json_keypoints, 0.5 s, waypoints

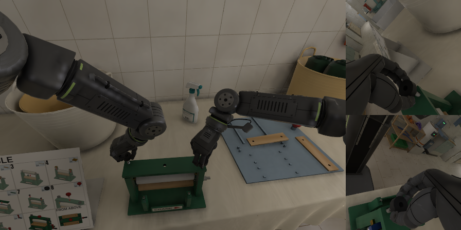R 420 -127 234, -1 2 -100, -66 76 2, 22, tips 13 20 104, 20 55 105, 5 55 105, -9 36 47, -18 35 43. L 457 123 232, 1 1 -100, -8 -100 -1, 21, tips 12 -22 104, 20 -57 105, 5 -55 105, -8 -36 47, -18 -35 43. Base. Camera 140 -7 660, 77 -6 -63, -7 -100 0
{"right": {"points": [421.3, -128.7, 353.8, 434.2, -142.8, 233.4, 406.6, -110.9, 234.2], "thumb": [13.2, 20.0, 104.5], "index": [19.8, 55.0, 105.3], "middle": [5.4, 54.6, 105.2], "ring": [-8.8, 35.8, 46.7], "little": [-18.4, 35.5, 42.8]}, "left": {"points": [456.2, 121.4, 351.7, 455.3, 102.5, 231.5, 458.8, 143.6, 232.0], "thumb": [11.5, -21.8, 104.2], "index": [19.6, -56.5, 105.3], "middle": [4.7, -54.7, 105.3], "ring": [-8.2, -36.1, 47.3], "little": [-18.3, -34.7, 42.7]}, "base": [0.0, 0.0, 0.000]}

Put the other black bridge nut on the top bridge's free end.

{"right": {"points": [422.3, -127.5, 349.0, 431.3, -137.0, 229.0, 413.5, -116.4, 229.1], "thumb": [13.1, 34.0, 101.3], "index": [19.2, 49.8, 103.8], "middle": [4.9, 46.1, 101.6], "ring": [-8.5, 35.5, 46.8], "little": [-18.0, 35.0, 42.8]}, "left": {"points": [455.3, 119.7, 347.5, 455.0, 109.3, 227.2, 457.2, 135.5, 227.8], "thumb": [12.1, -33.7, 101.2], "index": [18.6, -48.6, 103.2], "middle": [5.5, -50.4, 103.2], "ring": [-8.2, -36.2, 47.2], "little": [-17.8, -34.0, 43.2]}}
